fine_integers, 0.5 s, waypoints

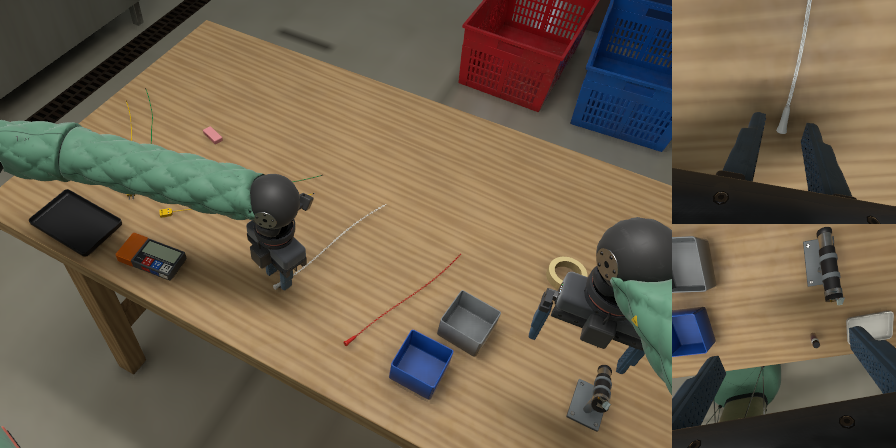R 627 -443 225, 0 0 -100, 0 -100 0, 110. L 665 57 32, 0 0 -100, -39 -92 0, 33. Camera 104 -300 989, 58 25 -77, 42 -91 2
62748,-44273,22472,-31397,5,32,11000,66484,5678,3182,-30766,6313,35,3331

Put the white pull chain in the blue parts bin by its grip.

62775,-44281,22520,-31406,3,9,11000,66489,5650,1280,-30762,6317,26,3331
